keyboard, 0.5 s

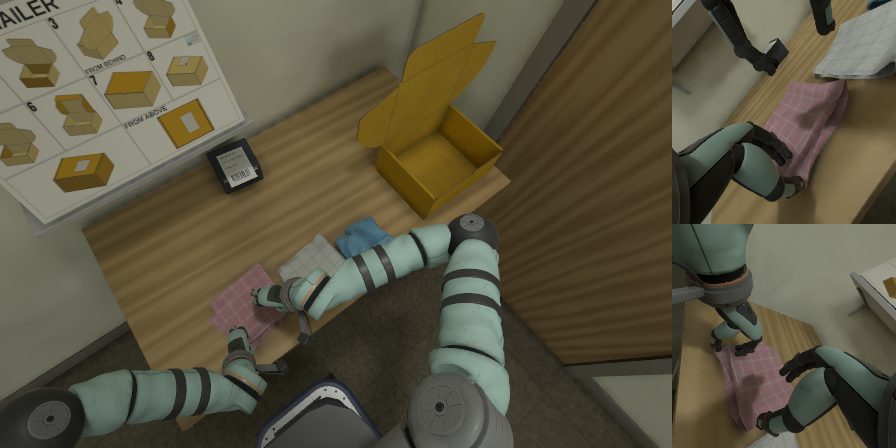R -111 785 162, 0 100 0, -96 0 27, 53, tips 13 7 104, 18 72 105, 4 72 105. L -184 870 87, 0 100 0, 48 0 -88, 25, tips 13 -21 104, 18 -58 105, 3 -59 105. Base. Camera 897, 3 91 42, 100 -3 0

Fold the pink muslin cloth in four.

L> f2 i1 x7 thumb 0 -5 0 index 0 5 0 middle 0 5 0
